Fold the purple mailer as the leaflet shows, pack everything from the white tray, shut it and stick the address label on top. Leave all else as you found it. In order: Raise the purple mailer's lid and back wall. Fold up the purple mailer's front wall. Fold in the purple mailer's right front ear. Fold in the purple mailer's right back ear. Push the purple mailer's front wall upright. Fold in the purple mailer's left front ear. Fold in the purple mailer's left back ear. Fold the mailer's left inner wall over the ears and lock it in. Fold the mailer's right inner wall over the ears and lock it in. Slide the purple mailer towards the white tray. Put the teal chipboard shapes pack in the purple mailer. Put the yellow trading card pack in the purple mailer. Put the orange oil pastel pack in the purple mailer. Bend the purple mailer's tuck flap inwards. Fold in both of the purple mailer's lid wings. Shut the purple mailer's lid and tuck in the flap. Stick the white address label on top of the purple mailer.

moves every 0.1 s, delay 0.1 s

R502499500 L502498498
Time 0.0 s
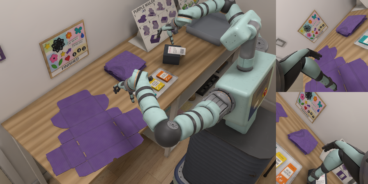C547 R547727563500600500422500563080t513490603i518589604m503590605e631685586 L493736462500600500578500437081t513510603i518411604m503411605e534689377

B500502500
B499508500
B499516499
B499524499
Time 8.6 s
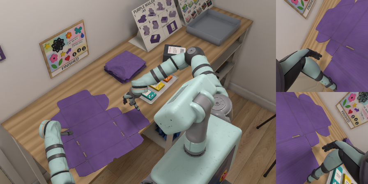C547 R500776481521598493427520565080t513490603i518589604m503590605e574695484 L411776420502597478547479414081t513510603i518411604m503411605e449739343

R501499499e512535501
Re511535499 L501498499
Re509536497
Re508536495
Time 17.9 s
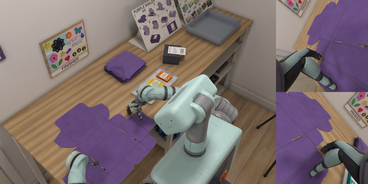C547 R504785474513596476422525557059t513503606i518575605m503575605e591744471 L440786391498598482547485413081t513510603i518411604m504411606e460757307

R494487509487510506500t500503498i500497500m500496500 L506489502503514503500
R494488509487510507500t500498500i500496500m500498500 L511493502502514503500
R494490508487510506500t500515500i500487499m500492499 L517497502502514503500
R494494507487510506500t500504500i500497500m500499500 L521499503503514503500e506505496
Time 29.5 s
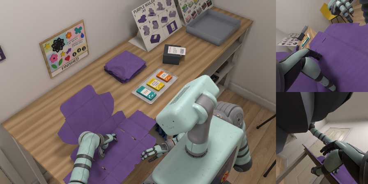C547 R520793410424557469447418478052t513507604i518572605m503571605e624769396 L472792427498600506437504423081t512512602i518411604m503411604e453748336

Lt502497501
R499498500
L500508498t502496501m501498501
R495498505
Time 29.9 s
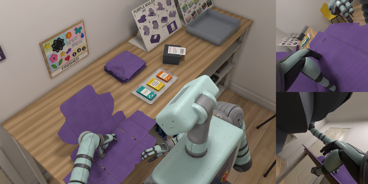C547 R519793410424558469447418478052t513507604i518572605m503571605e624769396 L472792427498600506437504423081t512512602i518411604m503411605e453748336

R487497512 Lt502495502
R483495516 Lm501498501
R484492516 Lt503495502
R489487512501499499500
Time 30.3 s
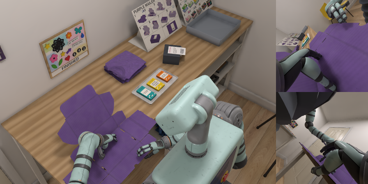C547 R513791416424558469447418478052t514507604i518572605m503571605e619772402 L472792427498600506437504423081t512512603i518411604m503411605e453748336

R495481507501499499500 Lt503495502m502498501
R497477505501498497500t497502500 L500508499499501500500
R495476506502498496500t496503500 Lm503500501
R492477507503497494500 Lt504495502
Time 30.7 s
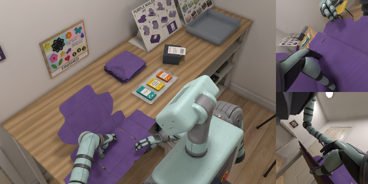C547 R511783419428561468444421476054t515505604i518572605m503571605e620772409 L472792427498600506436504423081t512511603i518411604m503408605e453748336

R490479509504496491500t496504500
R487482511506495488500 Lm502502501
R484486512507494486500t496504500
R483490513508493486500 Lm502503501
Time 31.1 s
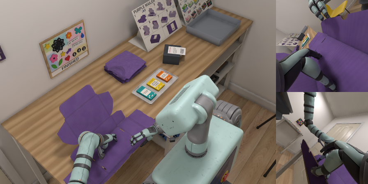C547 R506776423441575469434434465052t514506604i518572605m503571605e615770429 L472792427498600506436503423081t512511603i518411604m504408605e453747336

R482493513508492486500e470491547 Lt504495502
R482497514508491487500t495503500 Lm501504501
R482501515508491488500
R483505515508491489500 Lm501505501
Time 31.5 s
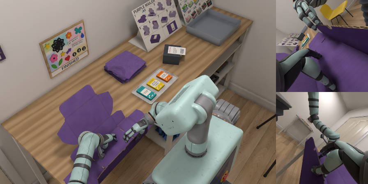C547 R499776428461588472428452450049t515510605i518572605m503571605e601765447 L472792427498600506436503423081t512511603i518411604m504408605e453748336

R484509515508491490500t493500500
R488508511506493493500t492498500 Lt505494502
R494504505503496497500t492497500 Lm501506501
Rt492496499
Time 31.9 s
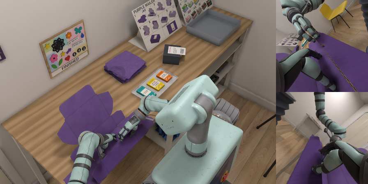C547 R494779433473593476429464440048t513510605i518572605m503571605e592761455 L472792427498600506436503423081t513512603i518411604m504408605e453747336

Lm501506502
Rt494496499 Lm501507502
R504495498498501503500t495490499i500505500m500505500
R512485494495505508500t495483498i500510500m500511500 Lt505493502
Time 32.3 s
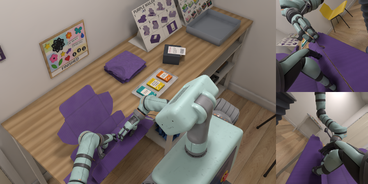C547 R495778433471593476429462441051t510508604i518572605m503572605e593761455 L472792427498600506436503423081t513512603i518411604m504408605e453747336

R518478490493508511500t497477496i500512500m500516500 Lm501508502
R520475487492508511500t498477494i500513499m500514500
R518480494491508507500t500483493e526507480 L501505497
R516490508488509500500t501490495e522502488 L500500497t504492503m500509502
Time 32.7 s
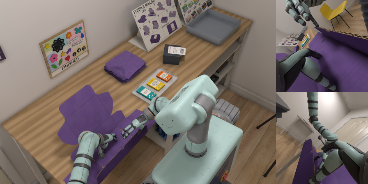C547 R502768429455584470428446455080t509483600i518588605m503588605e606764447 L472792427498600506436503423081t513511603i518411604m504409605e453747336

R515497518486510495500t502497498e520497496 L500494497
R516499521486510494500t502503501 L500490497t504494502
R516498520486510494500t501507504 L499490495500499500500t501499501m500498500
R516498520486510494500t501509505 L497494490t497504499m500494499
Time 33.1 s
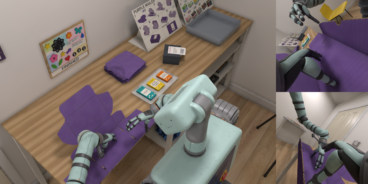C547 R509767438457580459419446479080t511482599i518589604m503589605e615762446 L472789426498600505436503423078t517504605i518411604m504417607e452746335

R515500519487510494500t500507504 L495497487500499500500t496506498
R512504518487511494500t503505502 L495498486500499500500
R510506518486511494500t502503501 L495500488500499500500
R509507517486510493500 L496501491500499500500
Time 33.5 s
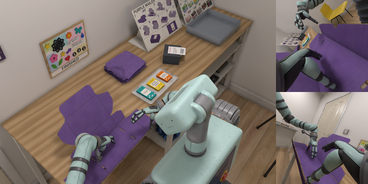C547 R515769446457575450412452504080t513489603i518589604m503589605e621759446 L470789421498600505438503422081t513510603i518411604m504411606e450746329

R509507518486510493500 L498501494
R510506518487510494500 L499502497
R510506517487511494500e506498497 L500503499
R509506518486511494500 L501503500
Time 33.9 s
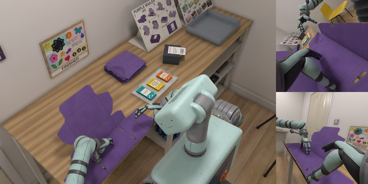C547 R518772454455567441411464527080t513490603i518589604m503589605e625757445 L469790419498600505438503422081t513510603i518411604m504411606e450746328

R508509515486510494500 L501503499
R507513511487510493500 L500504499
R504518506487511493500 L500504499
R501522501487511494500 L500504499
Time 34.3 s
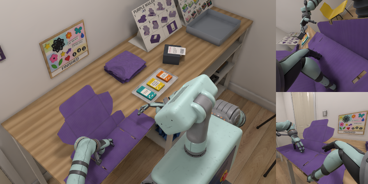C547 R521777460452559435414481547080t513490603i518589604m503589605e627756444 L469792420498600506438503422081t513511603i518411604m504411606e451747328

R500525499486510494500 L500505499m499499500
R499525498486510494500 L500507499m499499500
R499520498490508495500 L500508499
R499509499496504497500
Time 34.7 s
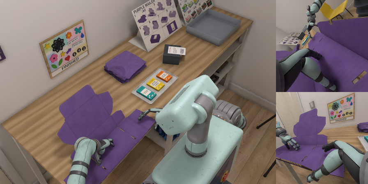C547 R521788459447550432421498561080t513490603i518589604m503589605e627759441 L469792420498600506438503422081t512512603i518411604m504412605e451747328

R499501500 Lm499498500
hold
Lt501498501
Lm499497501
hold
R498499500
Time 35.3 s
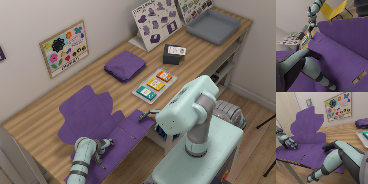C547 R521788459446550432421500562080t513490603i518589604m503589605e627759441 L469792420498600506438503422081t512511603i518411604m503411605e451747328

Lt501498501
Lm500496501
Lt501497501
hold
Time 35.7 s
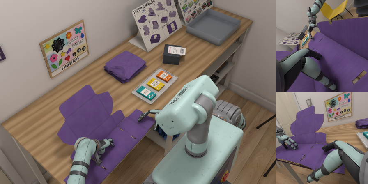C547 R520788459446550432421499562080t513490603i518589604m503589605e626759441 L469792420498600506438504422081t513511603i518411604m504411606e451747328

Lm499496500
hold
hold
hold
Lm499496500
hold
hold
Lm499495500
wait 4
Lm499499500
